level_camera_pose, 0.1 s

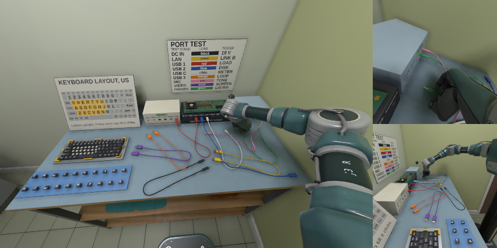R 312 544 507, 3 96 26, 99 1 -12, 0, tips 18 36 105, 19 55 107, 7 44 69, -10 40 61, -21 40 55. Base. Head -4 45. Camera 564, 0 71 70, 100 0 0
R578636377503596526599501488000t500500500i500500500m500500500r500500500l500500500 B500500500 E500500

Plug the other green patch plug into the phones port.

R572632375500596526600501498001t501505497i501494496m500500497r500500497l500500499
